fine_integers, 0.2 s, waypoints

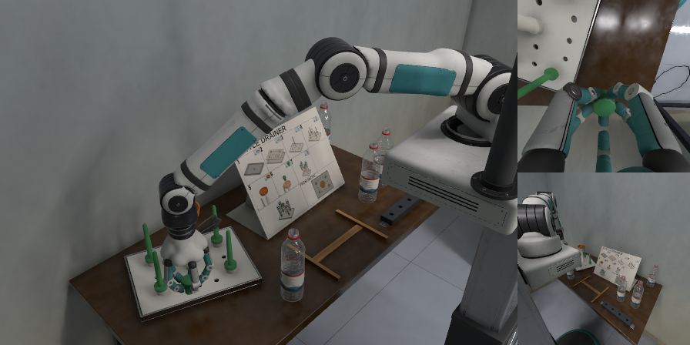R 432 571 173, 0 0 -100, -59 81 1, 30, tips 0 -22 147, 21 -7 147, 14 19 147, -14 19 147, -22 -7 146. Base. Camera -256 1028 997, 59 -60 -54, -72 -69 -2
43237,57123,17278,9691,-29864,-89,2996,0,-2200,14667,2116,-722,14672,1377,1880,14674,-1398,1906,14666,-2186,-699,14588,0,0,0

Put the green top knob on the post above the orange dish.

46022,54728,21139,13102,-28451,96,1503,0,-1102,14170,525,-220,13870,473,490,13875,-394,615,13868,-897,-199,13898,-2,-17,1
